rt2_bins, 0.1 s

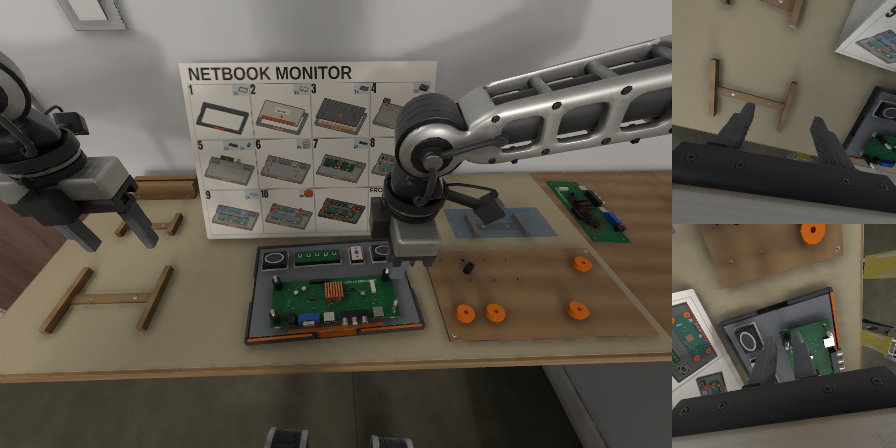R 356 -69 920, 1 -1 -100, -100 -8 -1, 19. L 338 326 964, 0 0 -100, 15 -99 0, 70. Base. Head 4 47. Camera 119 5 1255, 68 4 -73, 7 -100 0

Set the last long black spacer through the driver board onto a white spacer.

0 131 114 130 129 128 101 200 128 128 128 128 128 128 92 128 128 128 128 128
